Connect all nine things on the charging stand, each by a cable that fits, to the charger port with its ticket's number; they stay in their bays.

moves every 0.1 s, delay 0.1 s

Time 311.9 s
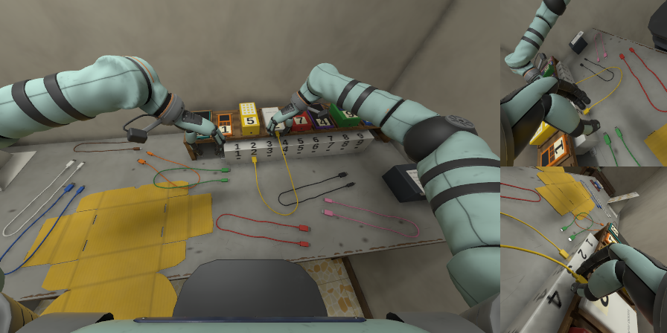C554 R524604359500600500401500488020t512525604i516556605m506558606e586556304 L472581320500600499402500483029t513481604i520440605m506440605e385542284 E500548

Ri502500500m499500500
hold
Ri501498500
hold
hold
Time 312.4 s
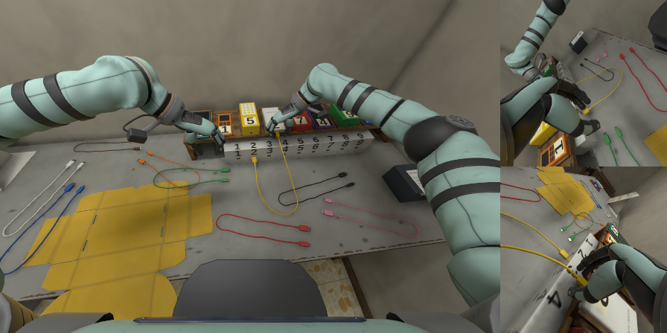C554 R524604359500600500401500488028t512519605i520559605m505560605e586556304 L472581320500600499402500483029t513481604i520440605m506440605e385542284 E500548

hold
R500497498
R500488495
R501477491
R503469486
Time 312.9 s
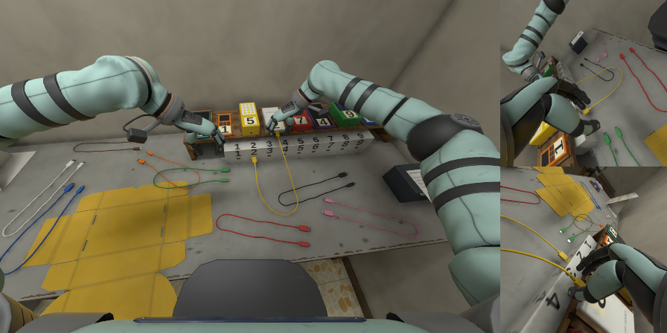C554 R524600358500600500401500488028t512519605i520559605m505560605e587555303 L472581320500600499402500483029t513481604i520440605m506440605e385542283 E500548

R505465481500502500500
R511470473500506500500
R516478467500509500500
R519482466499512500500
